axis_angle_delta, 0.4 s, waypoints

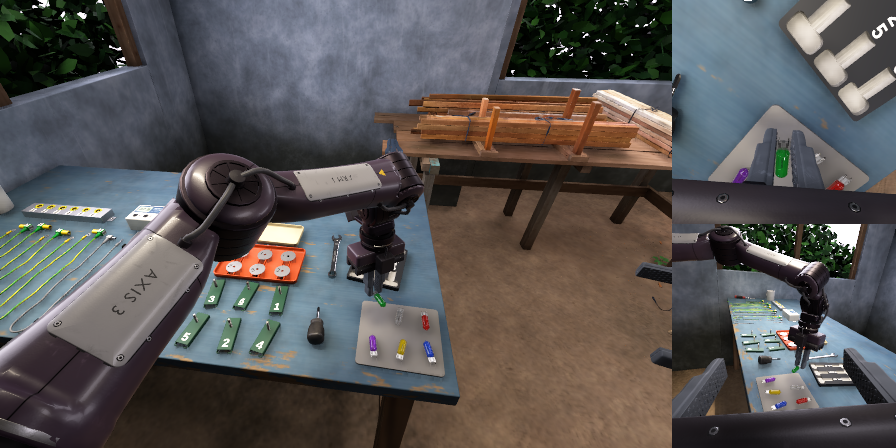R 466 -275 280, 19 98 -7, 97 -18 18, 110. L 611 74 58, -7 -3 -100, 66 -75 -2, 13. Camera 140 21 579, 77 23 -60, 28 -96 0

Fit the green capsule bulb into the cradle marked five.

right position: 0.0 0.0 0.0; rotation: -0.61 -0.78 -0.12 0.1
left position: 1.7 0.4 1.2; rotation: 0.06 -0.04 1.00 30.3; gripper: 1.0
